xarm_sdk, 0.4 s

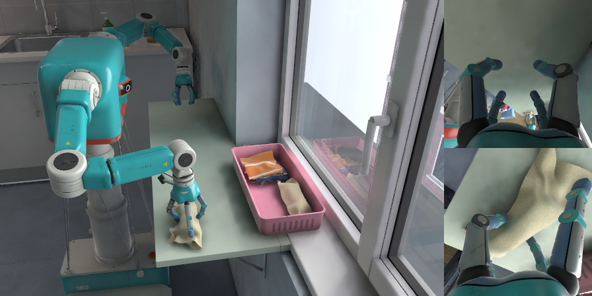R 333 -515 22, 5 0 -100, 100 4 5, 46, tips 0 -30 123, 94 0 111, 0 29 123, -92 0 112. L 371 246 89, -1 -35 -94, 85 49 -19, 69, tips 0 41 123, 42 0 123, 0 -41 123, -41 0 123. Base. Camera 305 -1492 768, 12 88 -47, 99 -14 -1
right.set_servo_cartesian([333.0, -515.0, 22.3, 177.3, -0.1, 92.0])
right.set_gripper_position(309)
right.move_thumb(0.0, -29.9, 123.1)
right.move_index(93.6, 0.0, 110.9)
right.move_middle(0.0, 29.3, 123.0)
right.move_ring(-92.2, 0.0, 112.1)
left.set_servo_cartesian([370.6, 245.7, 88.8, -168.6, 17.0, 123.6])
left.set_gripper_position(467)
left.move_thumb(0.0, 41.3, 122.8)
left.move_index(41.6, 0.0, 122.8)
left.move_middle(0.0, -41.4, 122.8)
left.move_ring(-41.4, 0.0, 123.1)
base.move(0.0, 0.0, 0.0)

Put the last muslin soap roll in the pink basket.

right.set_servo_cartesian([333.2, -515.0, 22.3, 177.3, -0.1, 92.0])
right.set_gripper_position(169)
right.move_thumb(0.0, -19.2, 121.4)
right.move_index(96.6, 0.0, 108.0)
right.move_middle(0.0, 18.3, 121.2)
right.move_ring(-96.0, 0.0, 108.1)
left.set_gripper_position(469)
left.move_thumb(0.0, 41.5, 122.9)
left.move_index(41.9, 0.0, 122.9)
left.move_middle(0.0, -41.6, 122.7)
left.move_ring(-41.7, 0.0, 123.1)
